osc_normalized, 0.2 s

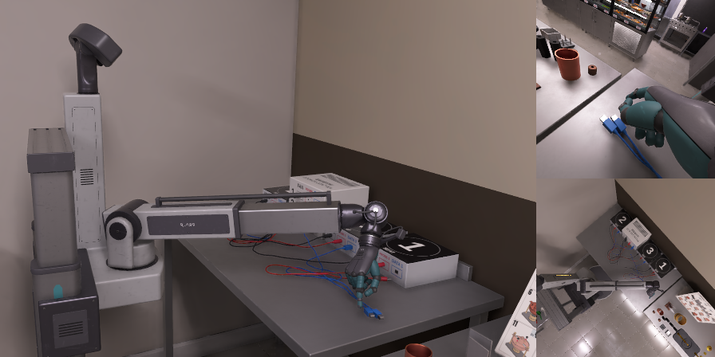R 602 -518 45, 17 -28 -95, -95 -30 -9, 0, tips 33 80 94, 29 111 115, 5 30 79, -9 27 72, -20 29 68. Base. Camera -189 -1574 683, 40 89 -24, 92 -40 3

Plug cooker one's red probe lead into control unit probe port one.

[0.009, 0.014, -0.001, 0.012, -0.009, 0.028, 1.00, 0.000, 0.000, 0.000, 0.000, 0.000, 0.000, 0.000, 0.000, 0.000, 0.001, -0.003, -0.008, 0.002, -0.002, -0.012, 0.000, 0.000, 0.000]
